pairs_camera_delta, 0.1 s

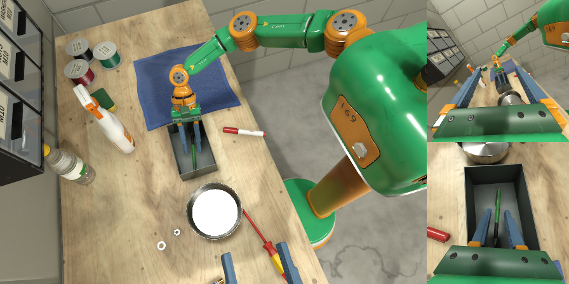R -64 21 793, 12 88 46, -99 12 2, 30. L 63 169 377, -21 -84 50, 95 -5 32, 80. Camera 734, -8 -43 -90

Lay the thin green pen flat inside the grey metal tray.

R: position x=+0 y=+0 z=+0 rotation rx=+0.1 ry=+0.0 rz=-0.1 grip=+1 | L: position x=+0 y=+0 z=+0 rotation rx=+0.0 ry=-0.1 rz=+0.0
